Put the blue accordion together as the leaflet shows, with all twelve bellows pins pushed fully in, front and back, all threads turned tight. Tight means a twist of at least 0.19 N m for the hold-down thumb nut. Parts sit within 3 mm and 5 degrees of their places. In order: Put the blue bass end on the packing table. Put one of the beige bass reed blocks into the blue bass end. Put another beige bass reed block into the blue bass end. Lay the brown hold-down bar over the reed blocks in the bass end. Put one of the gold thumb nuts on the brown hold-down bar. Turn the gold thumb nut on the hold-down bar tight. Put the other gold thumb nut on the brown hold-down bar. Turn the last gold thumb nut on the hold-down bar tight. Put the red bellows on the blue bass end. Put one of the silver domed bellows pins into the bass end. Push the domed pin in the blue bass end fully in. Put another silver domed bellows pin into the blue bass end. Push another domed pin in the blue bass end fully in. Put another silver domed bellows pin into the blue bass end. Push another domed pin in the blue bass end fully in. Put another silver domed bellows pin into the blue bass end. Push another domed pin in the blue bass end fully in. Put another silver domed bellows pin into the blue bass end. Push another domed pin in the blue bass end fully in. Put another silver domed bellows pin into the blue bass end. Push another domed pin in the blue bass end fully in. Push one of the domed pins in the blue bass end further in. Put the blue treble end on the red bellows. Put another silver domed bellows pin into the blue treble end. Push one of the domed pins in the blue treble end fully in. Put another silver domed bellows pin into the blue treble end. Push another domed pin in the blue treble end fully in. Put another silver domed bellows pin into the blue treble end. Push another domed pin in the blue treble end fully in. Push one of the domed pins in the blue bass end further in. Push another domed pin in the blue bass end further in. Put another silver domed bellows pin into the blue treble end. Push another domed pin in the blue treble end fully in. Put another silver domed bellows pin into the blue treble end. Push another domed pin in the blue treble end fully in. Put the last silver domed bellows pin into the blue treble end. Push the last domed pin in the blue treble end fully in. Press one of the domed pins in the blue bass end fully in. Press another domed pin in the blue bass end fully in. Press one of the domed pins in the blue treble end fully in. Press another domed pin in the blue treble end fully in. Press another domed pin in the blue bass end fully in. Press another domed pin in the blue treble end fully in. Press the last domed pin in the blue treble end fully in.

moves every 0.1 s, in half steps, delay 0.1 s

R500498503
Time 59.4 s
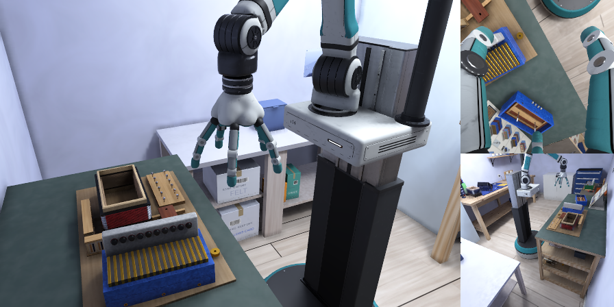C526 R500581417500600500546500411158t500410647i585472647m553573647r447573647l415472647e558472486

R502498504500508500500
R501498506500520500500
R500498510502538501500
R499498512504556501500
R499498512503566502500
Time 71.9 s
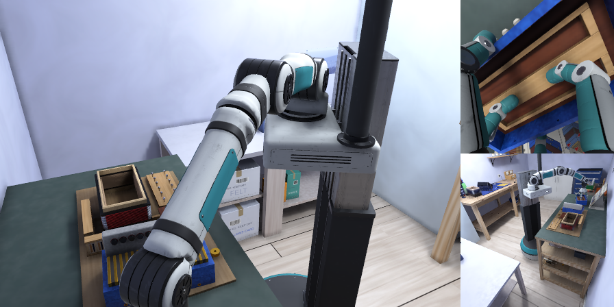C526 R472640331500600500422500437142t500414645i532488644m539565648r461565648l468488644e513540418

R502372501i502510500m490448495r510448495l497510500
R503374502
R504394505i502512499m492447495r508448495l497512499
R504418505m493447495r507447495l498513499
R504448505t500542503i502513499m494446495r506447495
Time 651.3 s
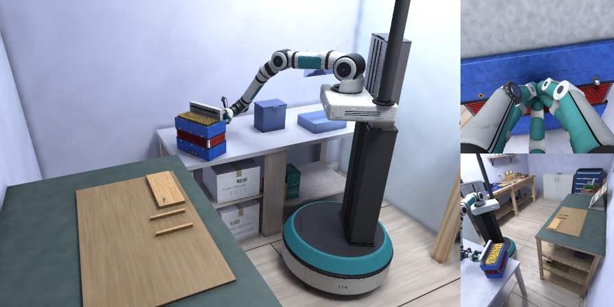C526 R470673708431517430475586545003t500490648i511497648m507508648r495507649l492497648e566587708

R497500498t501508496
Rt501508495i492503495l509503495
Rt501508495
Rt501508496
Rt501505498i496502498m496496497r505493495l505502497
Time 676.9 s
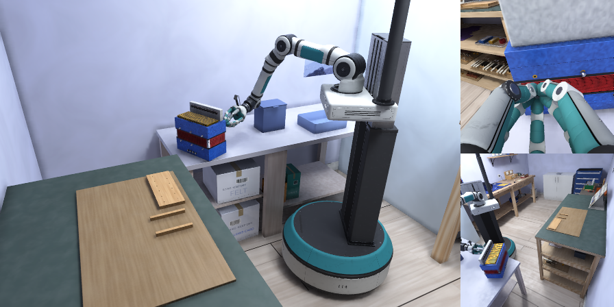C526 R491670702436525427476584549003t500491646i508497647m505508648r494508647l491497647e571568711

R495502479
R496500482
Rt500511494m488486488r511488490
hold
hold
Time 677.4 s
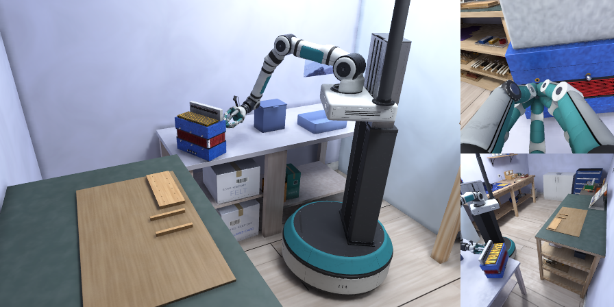C526 R490671699436525427476584549003t500491646i508497647m505508647r494508647l490497647e569568710

hold
R499504494495502504500t500510495i484504490m489487490r510489492l515505491
R495506489491502506500t500509495i486503491m490488491r509490493l513504492
R492508487493502507500t500508495i487503492m491490492r508491493l512504492
R493504490495502507500t500507496i488502493m491490493r508492494l511504493
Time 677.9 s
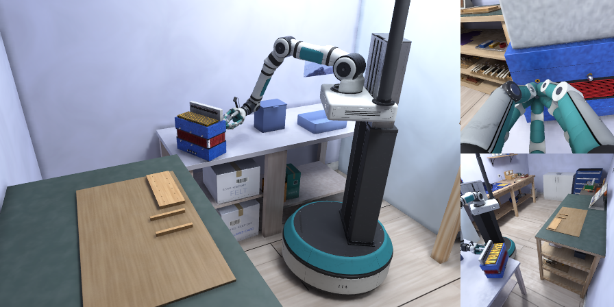C526 R489672698435520427474585546003t500491647i509498647m505508648r494508647l490497647e569571710

R496502492i488502493m492491493r507492494
R497498493t500506497i489502494r507493495l510503494
R497498493
R499500494i489502494m492492494l509503495
R498500496i490502494r506493495
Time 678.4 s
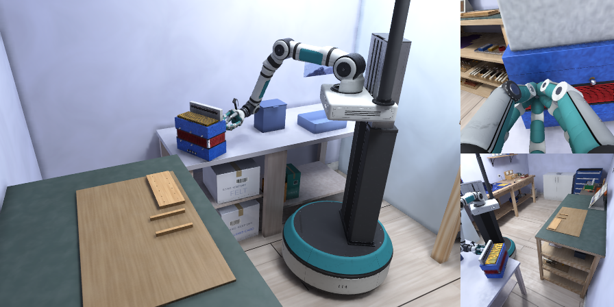C526 R488673696434518427473585545003t500490647i509497647m505508648r494509647l490497647e567573709

R498498496
hold
hold
R501498498m493492494
hold
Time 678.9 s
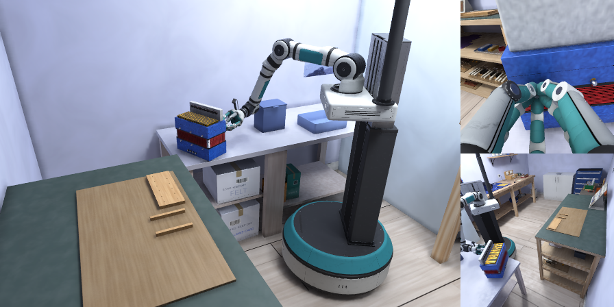C526 R487673695434518427473585545004t500490647i509497647m505508648r494508647l490497647e567573709

hold
R499500494
R496500492
R494502491
R494502491
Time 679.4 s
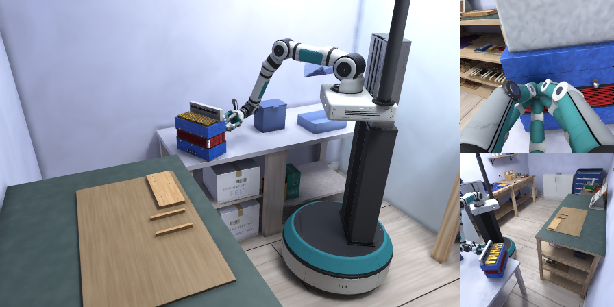C526 R486673694434518427473585545003t500490647i509497647m506508648r494509647l490497647e567574708

R497500493
hold
R501498498
hold
hold
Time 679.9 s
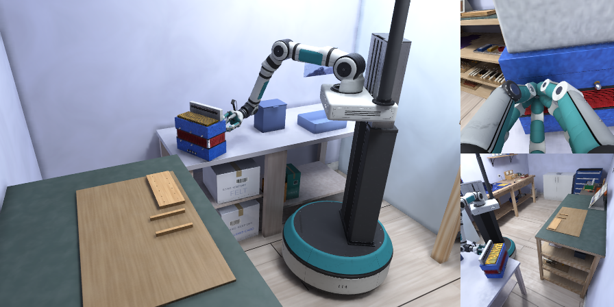C526 R486673694434517427473585545003t500490647i509497647m506508648r494509647l490497647e566574707

R501500498t500504498i493502496m494494496r504495497l507502496
Rt500501499i497500499m498498499r502498499l502501499
R501502498t500499500i500499500m501500500r500501500l499500500
R501502498i501500500
R501502498t500499500i501500499m500501499r500501499
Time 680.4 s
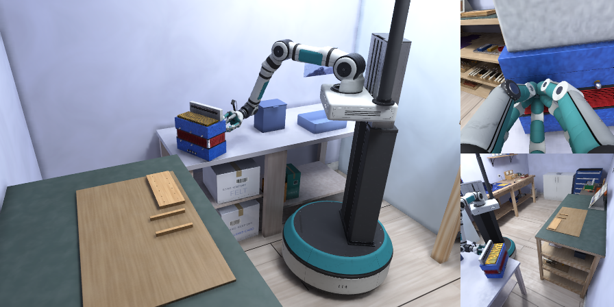C526 R486674694434517427473585545006t500489647i510497648m507509648r493510648l489496648e566574707

Ri501499499m500501499r499501499l499500499
R501500498t500497499i502499499m501503499r498502499l497499499
Rt500494500i505498500m504506500r497503500l495498500
R502498501t500493500i504498500m503504500l497499500
Rm502502500
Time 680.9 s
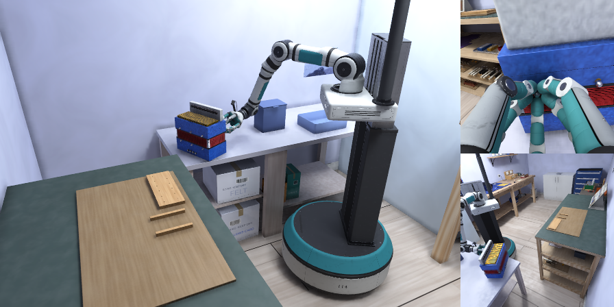C526 R486674694434518427473585545013t500486646i514496647m509512647r491512647l486495647e566575707

Rt500496500
Rt500501500r500500499
hold
R501498498
R504498501501500498500t500501500
R512498511502498497500
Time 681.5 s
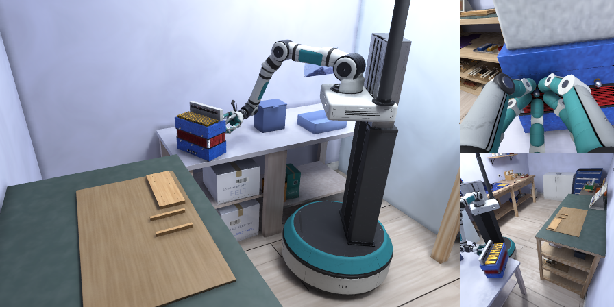C526 R486674694434518427473585545017t500483647i516495647m510513647r491513646l485495647e566575708

R518496516506498495500
R519494511507498493500
R517494500506498495500
R517494493
R515492486
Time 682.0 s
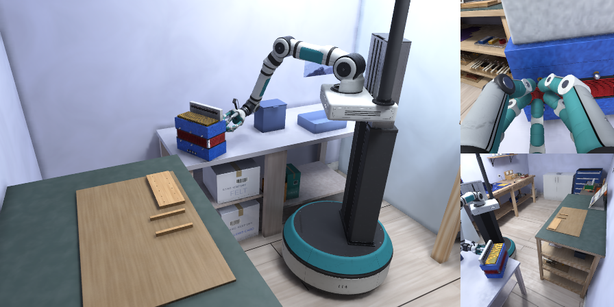C526 R490674696436524427476584549016t500484647i516495647m510513647r491513646l485495647e568570709

R504492483
R496496485
R495496489
R496494492
R494494491
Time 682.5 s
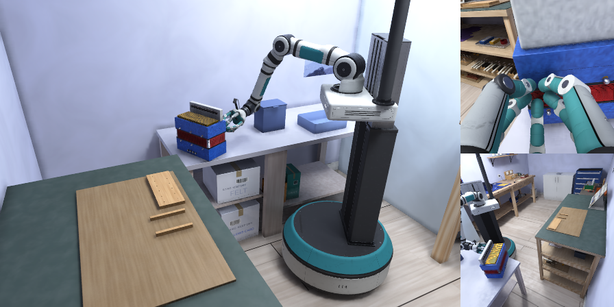C526 R490672693436524427476584549016t500484647i516495647m510513647r491513646l485495647e567568707

R494496491
R497498493
Rm501500500
hold
hold
R504498501m501499500
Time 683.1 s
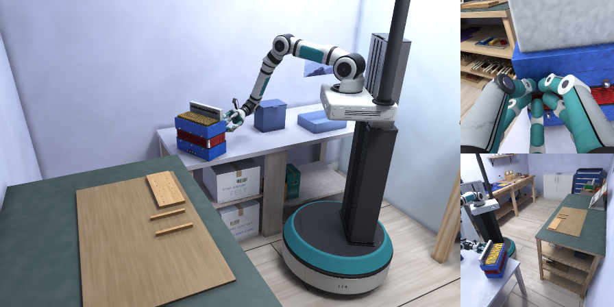C526 R489672692436524427476584549016t500484647i516495647m509513646r491513646l485495647e567567707

R508502506
R511528508
R511556508499498502500
R507572505
R503572502499500502500
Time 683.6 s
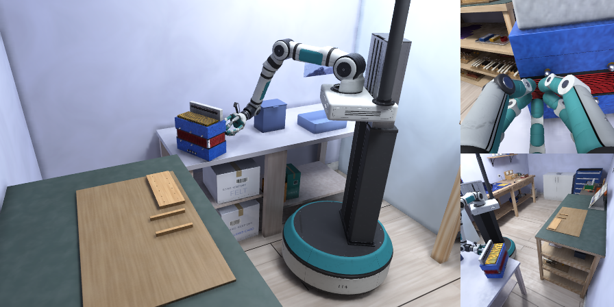C526 R491680693437524426475584548016t500484647i516495647m510513646r491513646l485495647e567574708

R501554496499500502500
R497532493
R493512490
R491502489
R494498488
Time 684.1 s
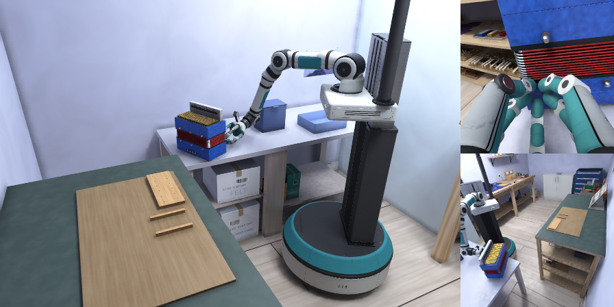C526 R490691692437522426475584547016t500484647i516495647m510512646r491513646l485495647e566587708

R495498489m500501501
Rm501503502
hold
Rm503505503
Rm503506504
Rm504506504
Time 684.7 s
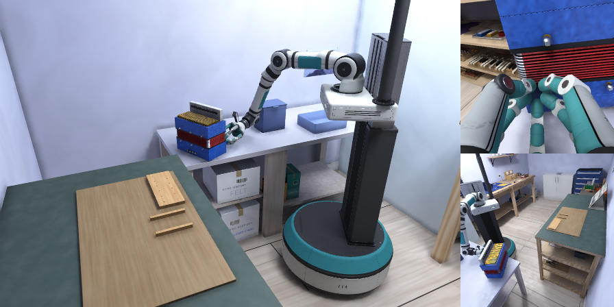C526 R489691691437523426475584547013t500484647i516495647m507510645r491513646l485495647e566586708

R505498503m504507504
R511498513m505508504
R514500512
R513504502
R506504495m499498499
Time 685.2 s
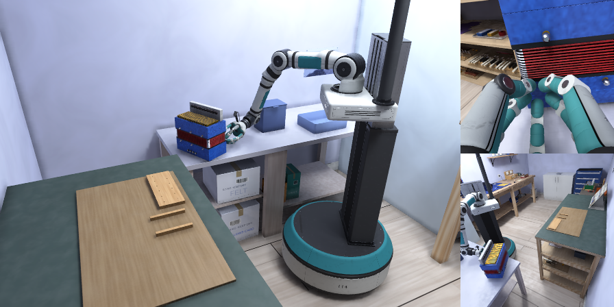C526 R491691693437523426475584547019t500484647i516495647m512517648r491513646l485495647e567587709

R500500493m498496498
R496496495
R495494497
R493492500
R493492500
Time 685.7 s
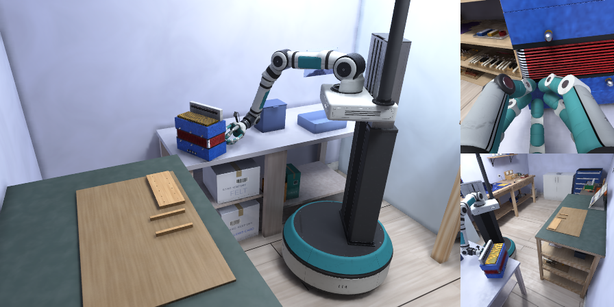C526 R490691692437523426475584547016t500484647i516495647m510513647r491513646l485495647e566587708

R495494497
R494498491
R497500490
Rm502503502
hold
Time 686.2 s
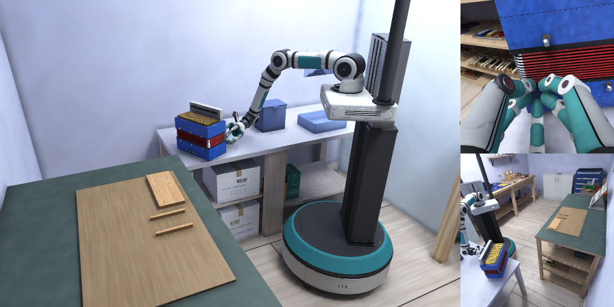C526 R489691691437523426475584547014t500484647i516495647m508510644r491513646l485495647e566586708

Rm503505503
Rm503505504
R502498501m504506504
R510498510
R511500515m504507504
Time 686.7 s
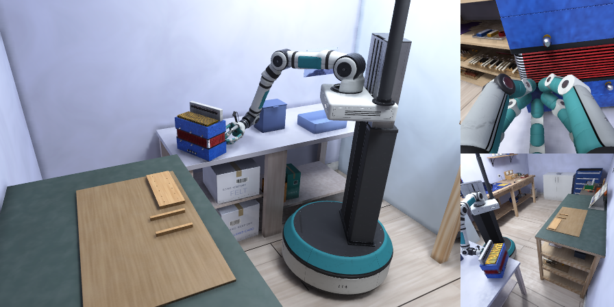C526 R490691692437523426475584547016t500484647i516495647m509513647r491513646l485495647e566586708

R505504513
R499506504m499499499
R495502497m498497498
R496498492
R500494493m499498499
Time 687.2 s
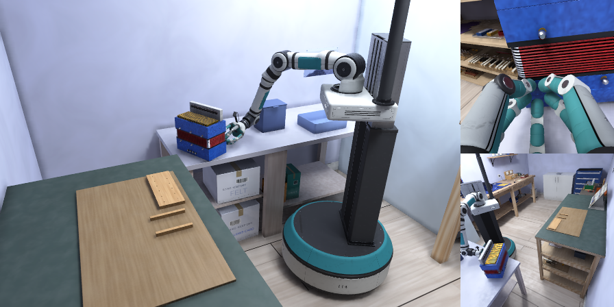C526 R489692693437523426475584547017t500484647i516495647m510514647r491513646l485495647e566588708

R503492492
R503492492
R501494491
R497496490
R493498490
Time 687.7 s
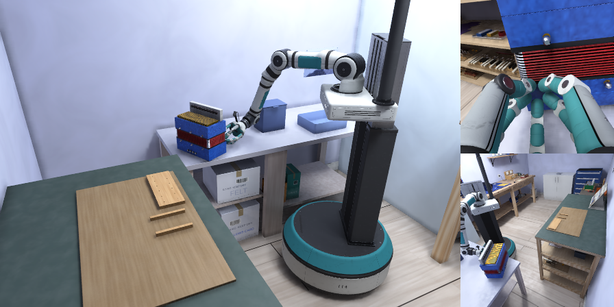C526 R490691692436523426475584548016t500484647i516495647m508513646r491513646l485495647e566586708

hold
Rm503501502
Rm504503503
Rm504504503
R501500498m505505503
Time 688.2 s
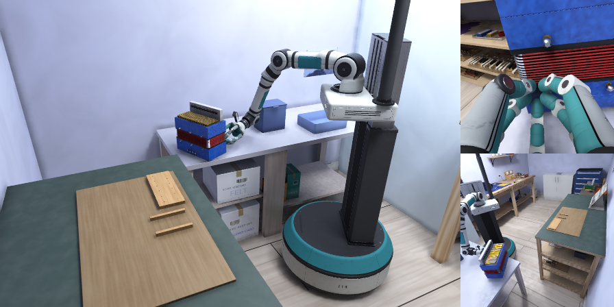C526 R489691691437523426475584547013t500484646i516495647m507510645r491513646l485495647e566586708

R507498507
R514498515m505506504
R511502513m504505503
R505506503m499500500
R500504497
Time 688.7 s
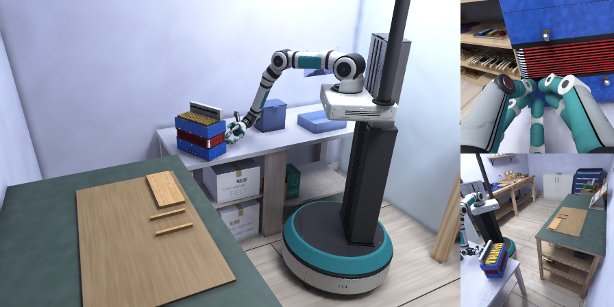C526 R491691693437523426475584547018t500484646i516495647m512515648r491513646l485495647e567587709

R497500493m497498498
R497494493
R498492496
R498492496
R499494494
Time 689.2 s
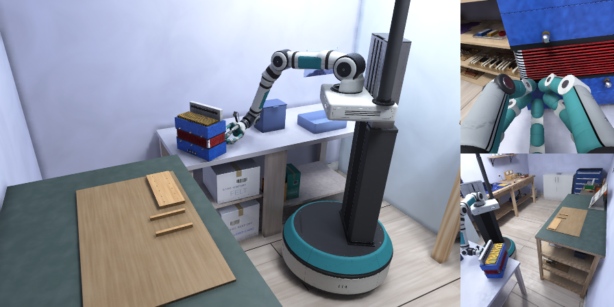C526 R490691692437523426475584547016t500484647i516495647m509513646r491513646l485495647e566587708

R496496492
R494498491
Rm502500501
Rm503501502
R498498496m503502503
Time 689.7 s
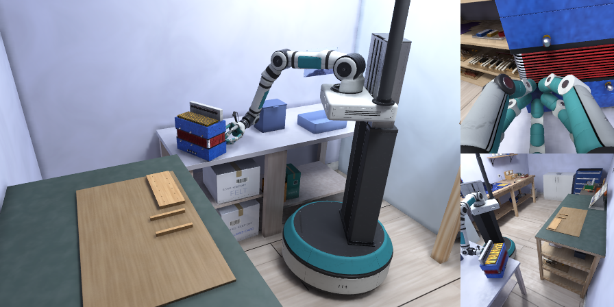C526 R489691691437523426475584547014t500484647i516495647m507510644r491513646l485495647e566586708

Rm504503503
Rm504504503
R503498502m505505504
R509498511m505506504
R511500523m505506504
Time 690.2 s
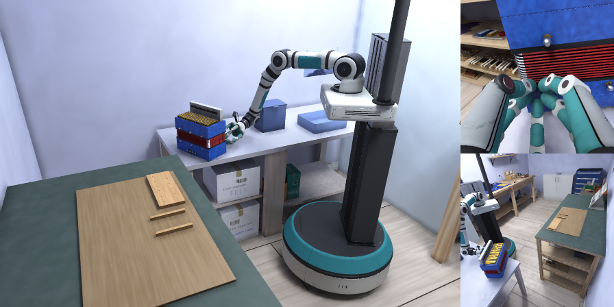C526 R490691692437523426475584547015t500484646i516495647m509512647r491513646l485495647e566586708

R508502527
R501504526m499500499
R493506520m498498498
R495504511
R498500503m499498499
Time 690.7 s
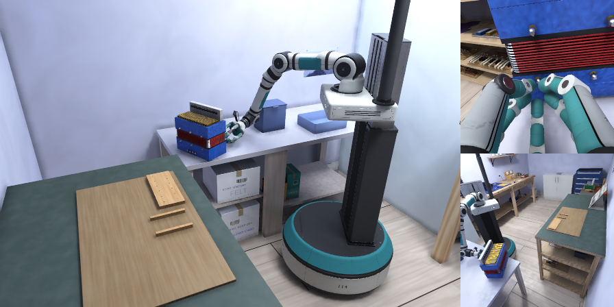C526 R490692698437523426475584547017t500484647i516495647m511514647r491513646l485495647e568590710

hold
hold
R498498496
R491498496
R466496520499504502500
R444496548497508500500
